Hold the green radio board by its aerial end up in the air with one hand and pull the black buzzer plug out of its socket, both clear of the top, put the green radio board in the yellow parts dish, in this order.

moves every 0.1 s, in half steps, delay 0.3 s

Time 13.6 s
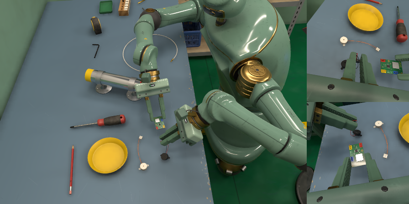C551 R493684388518566427403500476029e487663499 L498684366426566487481499598010e600673345

R486484531500464500500 L493532512500472496500
R488484528500466500500 L490534513499480497500
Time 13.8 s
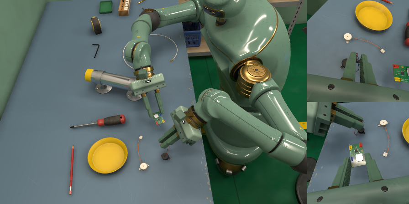C551 R492683393530566431408500460029e486664500 L497689366431569475465499594010e592673343

R489486522500472500500 L490530513499488497500
R493490517500480500500 L493522512
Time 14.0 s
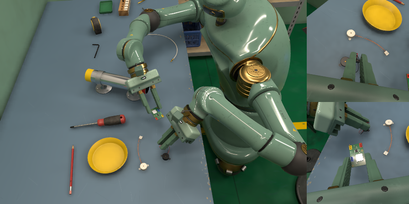C551 R491681396537566435413500451029e487664500 L497692366435570469456500590010e589673343

R497494510502488501500 L498512508
hold
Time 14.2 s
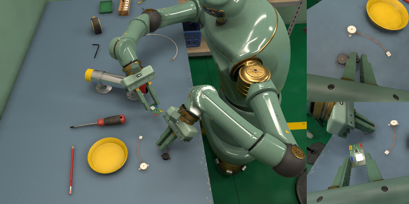C551 R489679399546566441421500438029e489662496 L495696368439570463448500586010e581674342

R502498501
hold
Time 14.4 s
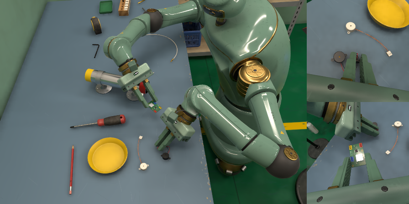C551 R488679401550566444425500434029e490661495 L494699369440571463447500585010e580675342

hold
hold
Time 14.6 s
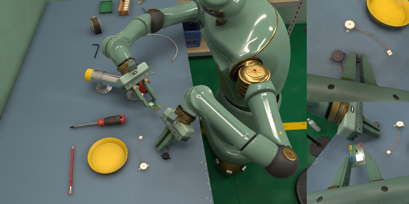C551 R488678401551567445426501433029e491660494 L494699369440571463447500585010e580675342

L494496503501512503500
L486496508501524503500
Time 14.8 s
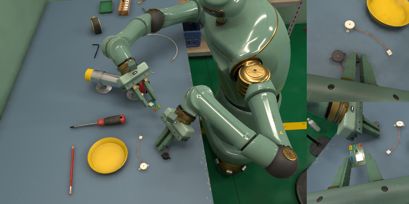C551 R488679401550567445426501433029e491661494 L494699369440571463448500585010e580675342

L483496513501530503500
L484496516500532504500
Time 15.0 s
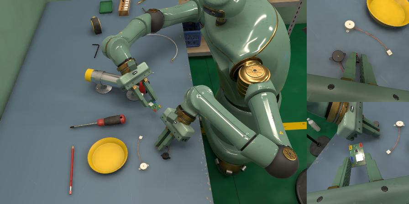C551 R488679401550567445426501433029e491661494 L494699369440571463448500586010e581675342

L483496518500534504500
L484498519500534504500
